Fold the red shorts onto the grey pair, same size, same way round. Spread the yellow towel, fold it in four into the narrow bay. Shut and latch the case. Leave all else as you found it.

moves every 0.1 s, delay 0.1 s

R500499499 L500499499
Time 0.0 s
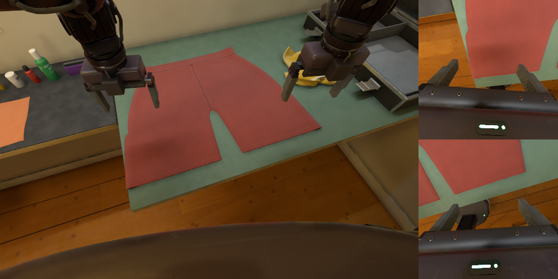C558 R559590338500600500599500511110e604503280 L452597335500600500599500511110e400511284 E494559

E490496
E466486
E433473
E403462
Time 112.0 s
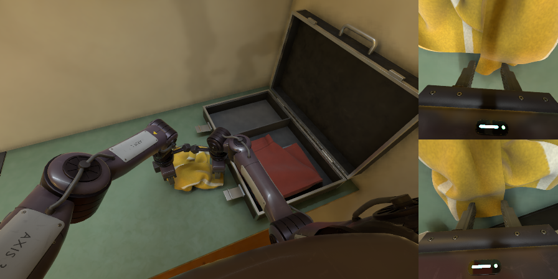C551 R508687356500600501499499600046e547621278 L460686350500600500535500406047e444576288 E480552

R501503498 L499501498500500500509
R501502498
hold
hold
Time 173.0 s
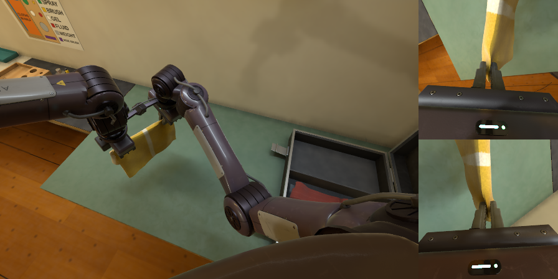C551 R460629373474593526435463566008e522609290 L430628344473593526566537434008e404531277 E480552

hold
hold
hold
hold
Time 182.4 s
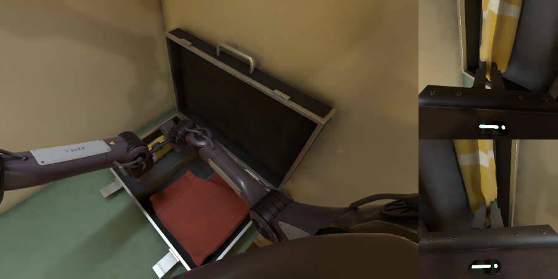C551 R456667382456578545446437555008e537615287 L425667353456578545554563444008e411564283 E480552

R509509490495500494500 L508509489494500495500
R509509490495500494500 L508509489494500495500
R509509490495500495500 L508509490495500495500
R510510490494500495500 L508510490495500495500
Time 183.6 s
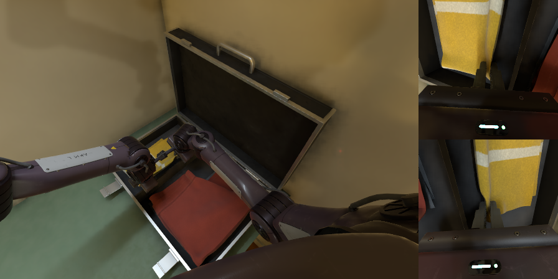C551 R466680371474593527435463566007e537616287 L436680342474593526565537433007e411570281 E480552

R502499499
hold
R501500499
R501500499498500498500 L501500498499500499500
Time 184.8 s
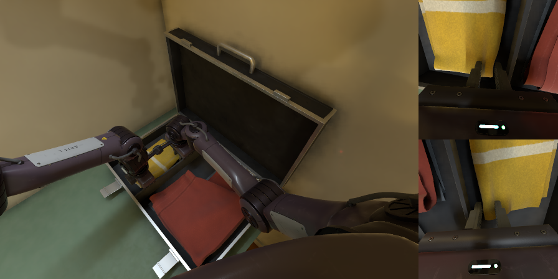C552 R469678369488599513432483571023e531611292 L438677339488598512568517429023e410568280 E480552

R503481496498500499503 L503482496498500499503
R502483498499500499500 L501483498499500499500
R500483499 L500483499
R499483499 L499483500
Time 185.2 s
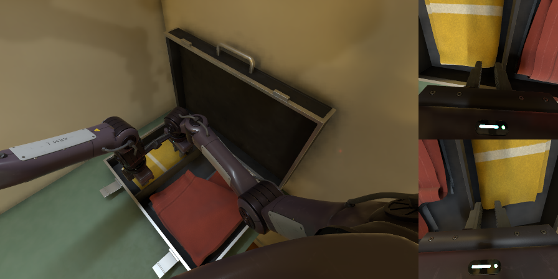C551 R469669368491599510431486571023e530611292 L439669338490599510569514429024e407564280 E480552

R498483500499500500505 L498483500499500500500
R497483501 L497483501
R495483502 L496484502500500500503
R495484503 L495484503
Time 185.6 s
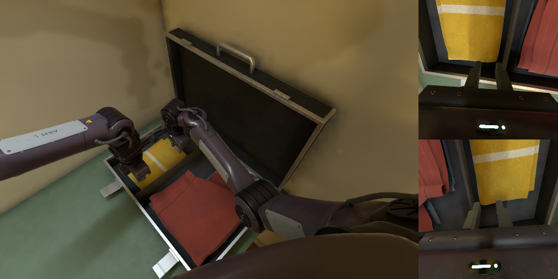C551 R468662369491599509431487571028e528610292 L437662339491599510569514429029e405560279 E480552

R494485503 L494484503
R494487503 L494487503
R496490502501500500503 L496491502
L498495500
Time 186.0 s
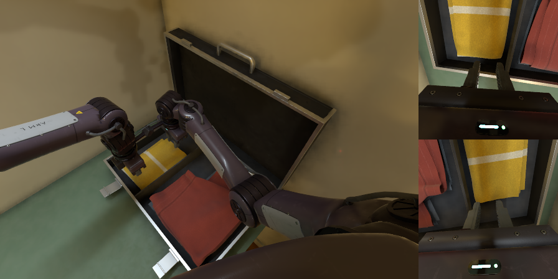C551 R465656371491599510431487571028e525608294 L435656341491599510569514429029e403557279 E480552

R501498499500500500500
R501499499
hold
hold
hold
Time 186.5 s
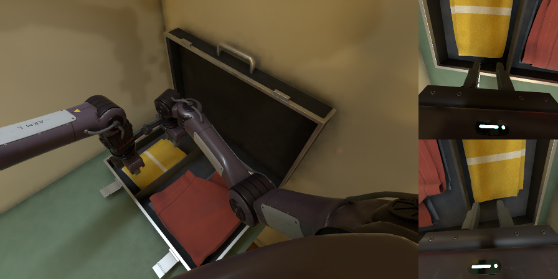C551 R465656371491599510431487571031e525607294 L434656341491599510569514429029e403556278 E480552

hold
R506496493 L500491500502503500500
R510494488 L500483501503505501500
R507495490 L500486500502503501500e498491499
R502498496e499501498 Le502496502
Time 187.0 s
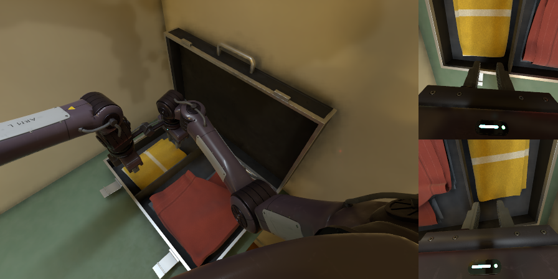C552 R467654368491599510431487571031e526610291 L434652341491599512566516427029e401554277 E480552

R501499499e499500499 L500498500
R508496490 L500486502502505500500
R516490479 L500470504505510500500
R521488472 L501461504507512501500
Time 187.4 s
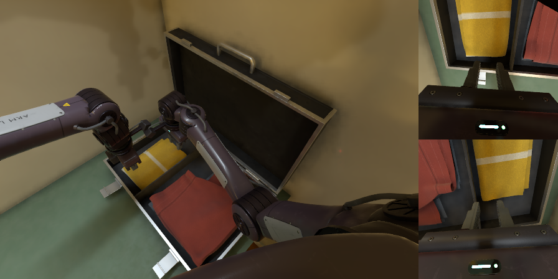C552 R470653364491599510431487571031e527612287 L434647342491598516561518423029e400551276 E480552

R522488471 L502459505508513501500
R522491473 L502460507507513501500
R521493474 L502462509507512501500e494480492
R522494475 L502462510507512501500
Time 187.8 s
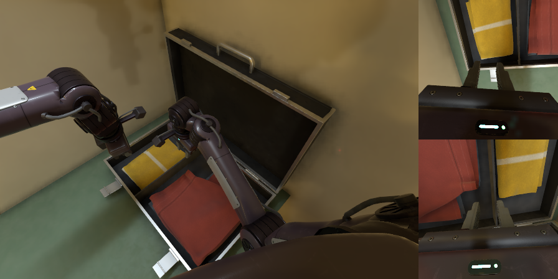C551 R478649355491599510431486571031e531618277 L434631346494596527547527416029e394543272 E480552

R522494475 L503462509507513501500
R522495474 L504462508507513501500
R522496474 L505463509507512501500
R523497475 L505464510507512501500
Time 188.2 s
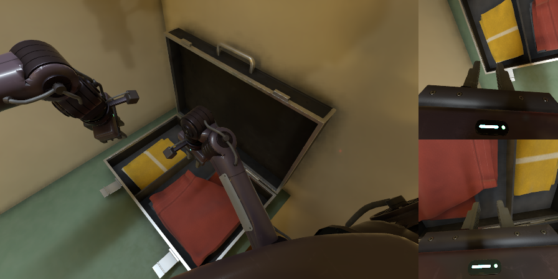C551 R489646342491599510431486571031e535622264 L436612350500592539527538412029e391535267 E480552

R523498476 L505464510507513501500e498487493
R523500477e512502476 L506465511507512501500e499487494
R523501477 L507466512507512501500e501488496
R523502476 L509466513506512501500e502490498
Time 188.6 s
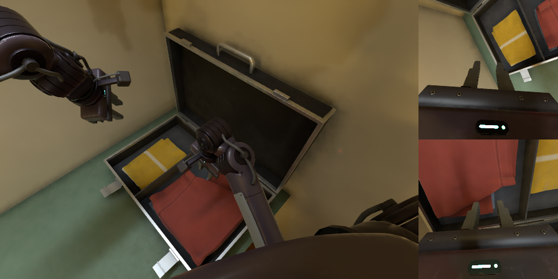C551 R497645333491599510431486571031e540623252 L437598355506588547512547412029e389529263 E480552

R523503476 L510465514506512501500
R523504477 L511466516507512500500
R523505477 L513467517507512500500
R522506477 L514467518507511501500
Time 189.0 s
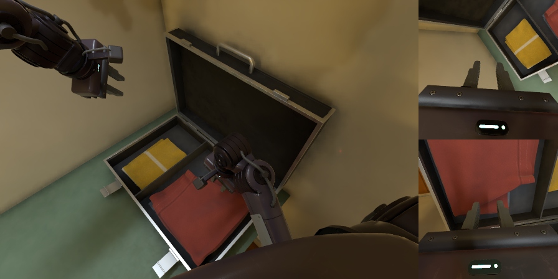C551 R508647321491599510431486571031e545622239 L442582363516582555493556418029e390525263 E480552

R522506477 L516467519507511501500
R523507477e516489472 L516468520507512501500
R523509477e519487472 L517468521507512501500
R522510477 L518468522507512501500
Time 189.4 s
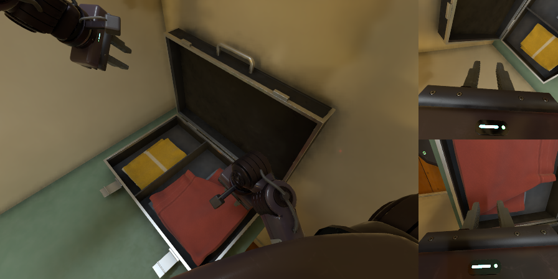C551 R518650311491599510431486571031e551617225 L448568372525577559478564426029e394521265 E480552

R522511477 L518470522507512501500
R518509481e511484477 L515475518506509500500
R513507486e511488485 L511482513504507500500
R508504492e504494492 L506490507
